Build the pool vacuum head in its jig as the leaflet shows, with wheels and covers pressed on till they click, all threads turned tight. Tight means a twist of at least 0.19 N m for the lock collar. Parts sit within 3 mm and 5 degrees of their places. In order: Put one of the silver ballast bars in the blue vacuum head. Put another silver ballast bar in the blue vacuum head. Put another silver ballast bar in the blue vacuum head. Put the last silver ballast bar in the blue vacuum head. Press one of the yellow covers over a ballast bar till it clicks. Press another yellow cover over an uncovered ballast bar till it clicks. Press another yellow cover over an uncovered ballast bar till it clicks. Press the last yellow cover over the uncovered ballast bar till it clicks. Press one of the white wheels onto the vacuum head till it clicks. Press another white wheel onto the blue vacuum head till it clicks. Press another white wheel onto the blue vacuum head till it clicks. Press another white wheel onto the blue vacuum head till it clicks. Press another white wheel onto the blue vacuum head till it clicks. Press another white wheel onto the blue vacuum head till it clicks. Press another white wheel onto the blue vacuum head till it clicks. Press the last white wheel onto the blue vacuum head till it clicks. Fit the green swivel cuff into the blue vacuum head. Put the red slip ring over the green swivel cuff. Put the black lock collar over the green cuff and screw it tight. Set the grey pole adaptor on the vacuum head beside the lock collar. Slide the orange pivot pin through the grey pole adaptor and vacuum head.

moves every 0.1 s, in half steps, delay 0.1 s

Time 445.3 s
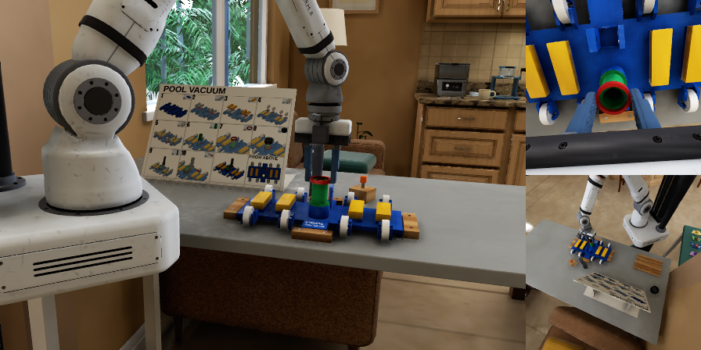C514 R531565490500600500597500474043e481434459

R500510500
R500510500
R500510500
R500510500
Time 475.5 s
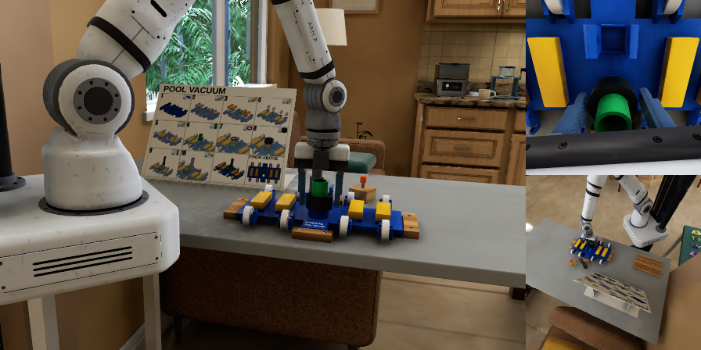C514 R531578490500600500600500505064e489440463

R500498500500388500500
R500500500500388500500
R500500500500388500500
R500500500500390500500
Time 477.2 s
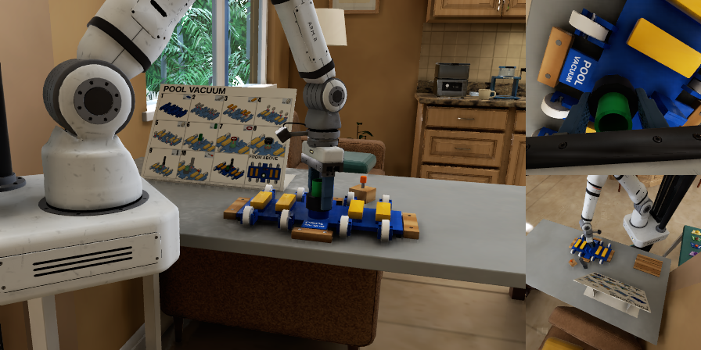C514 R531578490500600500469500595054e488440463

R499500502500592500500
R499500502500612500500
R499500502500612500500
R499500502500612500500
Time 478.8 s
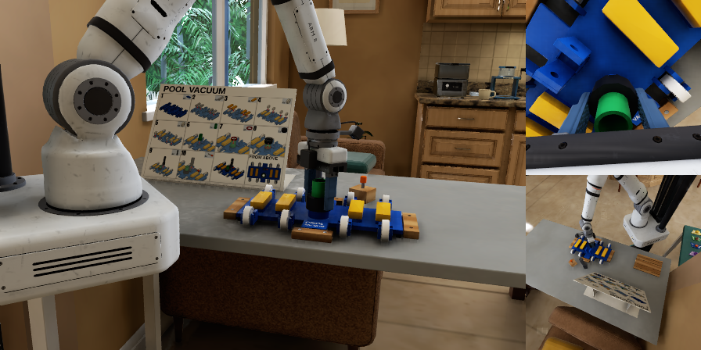C514 R531578490500600500536500407054e489441463

R502500501500612500500
R502500501500612500500
R502500501500614500500
R502500501500614500500
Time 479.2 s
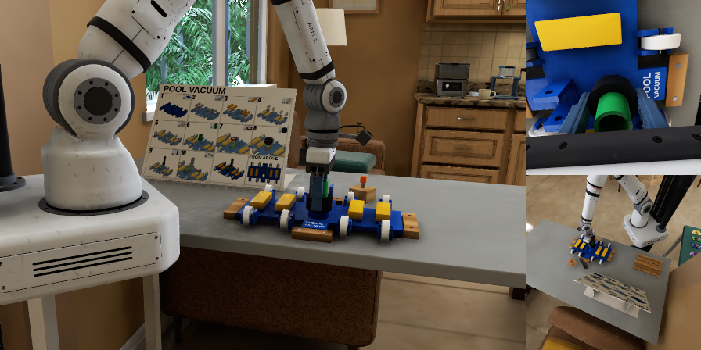C514 R531578490500600500456500410054e489441463

R502500501500612500500
R502500501500612500500
R500500500500612500500
R500500500500612500500
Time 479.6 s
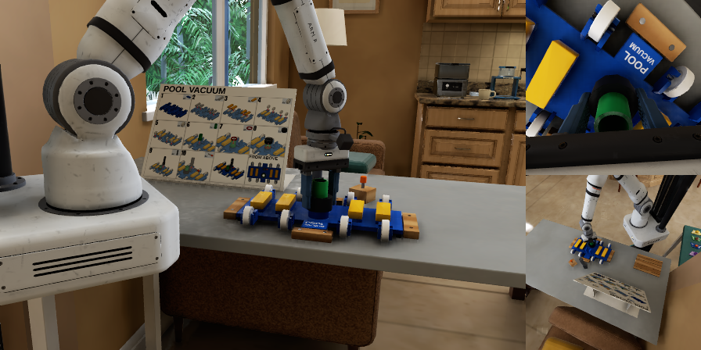C514 R531578490500600500404500472054e489441463

R500500500500612500500
R500500500500612500500
R500500500500604500500
R500500500500566500500
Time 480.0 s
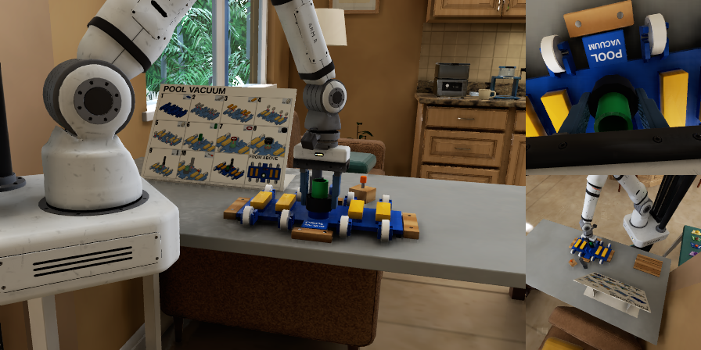C514 R531578490500600500414500551054e489441463

hold
R500500500500504500500
hold
hold
R500500500500500500510
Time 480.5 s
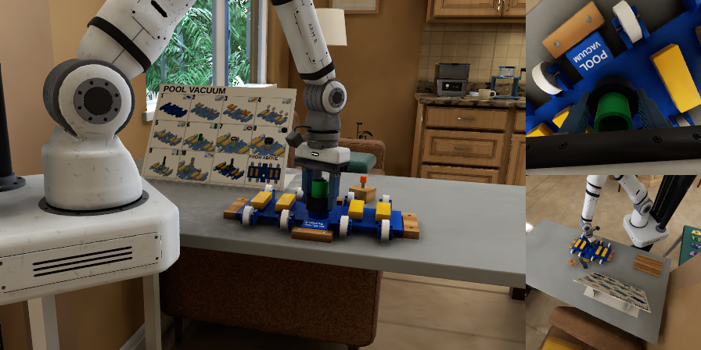C514 R531578490500600500426500567054e489441463

hold
hold
hold
R500500500500494500500
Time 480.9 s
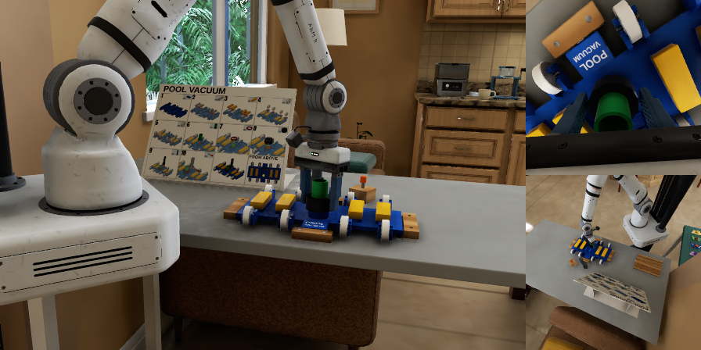C514 R531578490500600500426500567064e489441463

R500500500500458500500
R500500500500418500500
R500500500500398500500
R498500499500394500500
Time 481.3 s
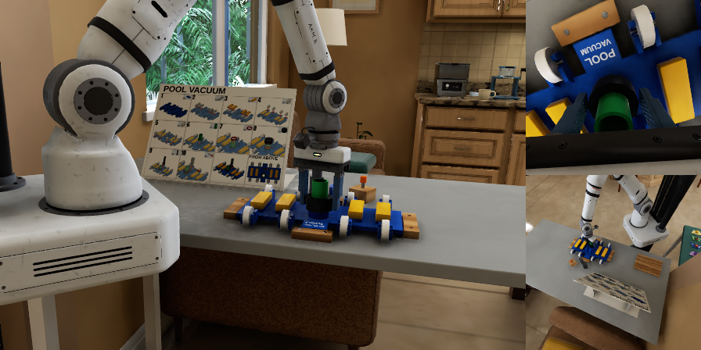C514 R531579490500600500409500542064e489441464

R498498499500394500500
R500498500500394500500
R500500500500394500500
R500500500500394500500
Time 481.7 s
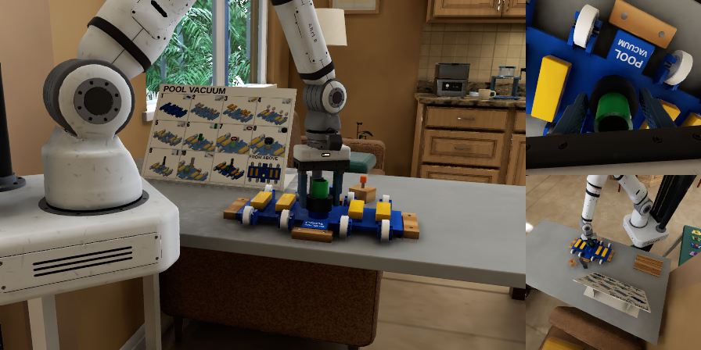C514 R531578490500600500410500457064e489441463

R500500500500394500500
R500500500500394500500
R500500500500394500500
R500500500500402500500
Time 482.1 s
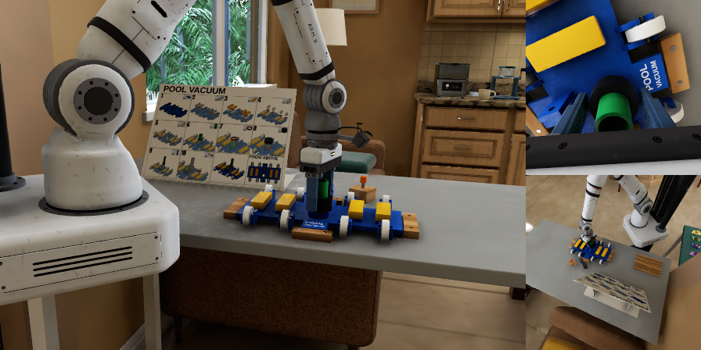C514 R531579490500600500467500406064e489441463

R500498500500438500500
R500498500500476500500
hold
R500500500500500500481
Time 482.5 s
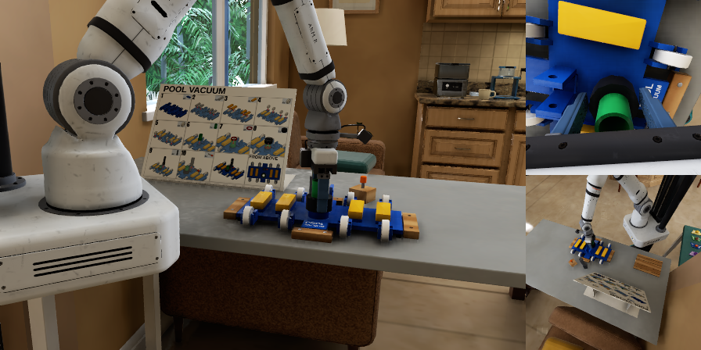C514 R531578490500600500504500400064e489441463

hold
hold
hold
R499500502
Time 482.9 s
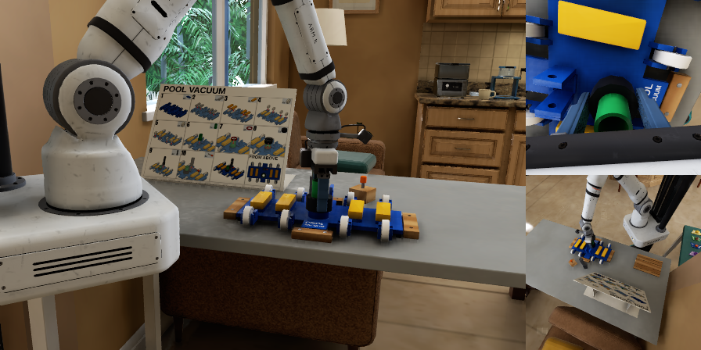C514 R531578490500600500504500400056e489441463

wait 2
R499500502500540500500
R499500502500578500500
R499500502500594500500
R499500502500590500500
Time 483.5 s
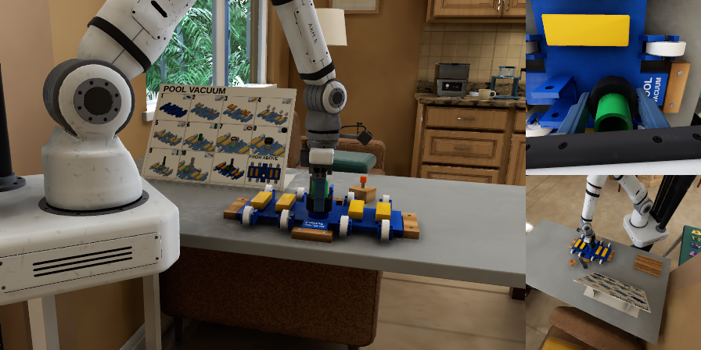C514 R531578490500600500469500405056e489441463

R499500502500558500500
hold
hold
hold
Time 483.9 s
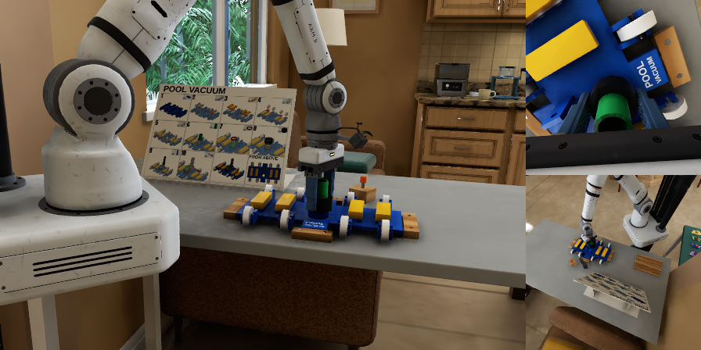C514 R531579490500600500439500421056e489441463

R499500502500514500500
R499500502500528500500
R499500502500532500500
R499500502500532500500
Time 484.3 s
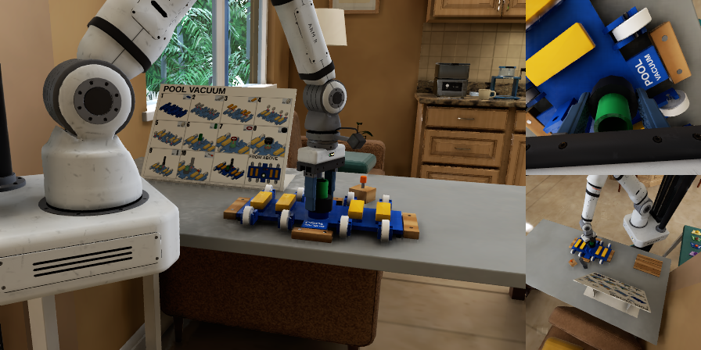C514 R531579490500600500430500429056e489441463

R499500502500532500500
R499500502500534500500
R499500502500534500500
R499500502500532500500
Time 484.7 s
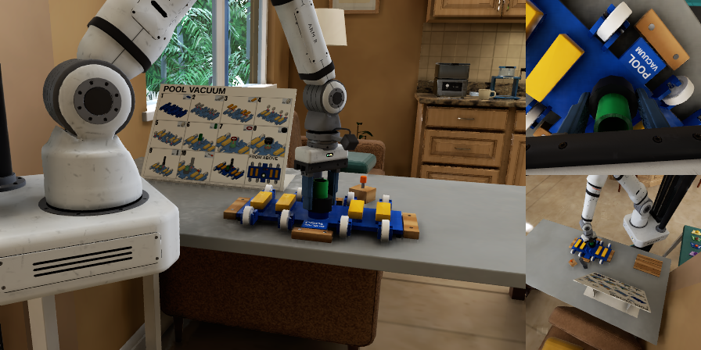C514 R531579490500600500415500447056e489441463

R499500502500532500500
R499500502500534500500
R501500503500534500500
R501500503500532500500
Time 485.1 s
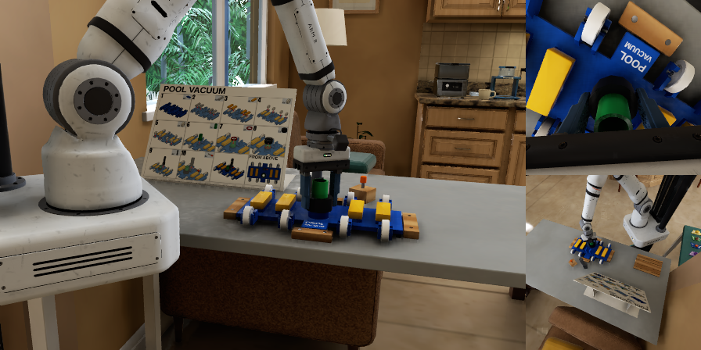C514 R531579490500600500405500469056e489441463

R501500503500534500500
R501500503500532500500
R500500500500496500500
hold
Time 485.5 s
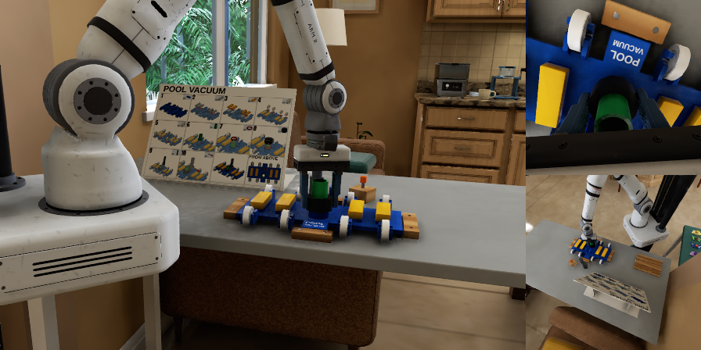C514 R531579490500600500401500487056e489441463

R500500500500492500500
hold
hold
R500500500500512500500
R500500500500524500500
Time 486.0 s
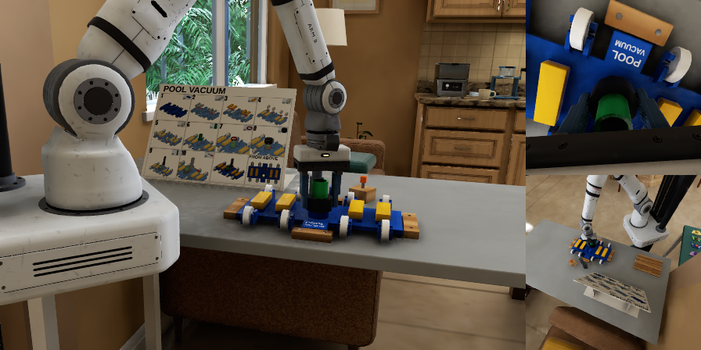C514 R531579490500600500402500482056e489441463

R500500500500532500500
R500500500500494500500
R500500500500480500500
hold
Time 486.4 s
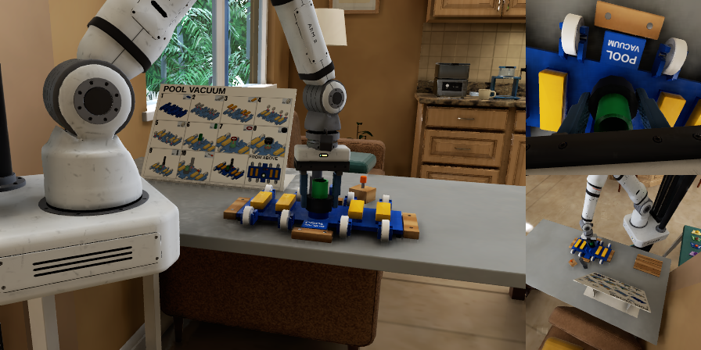C514 R531579490500600500401500487056e489441463

hold
hold
R500500500500498500510
R500500500500498500508
hold
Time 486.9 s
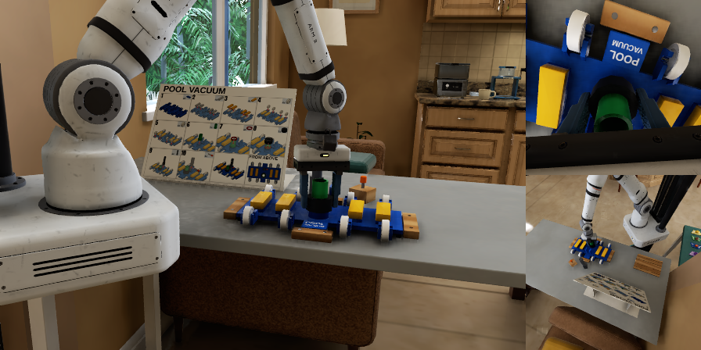C514 R531579490500600500401500487063e489441463

hold
hold
hold
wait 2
R500476500
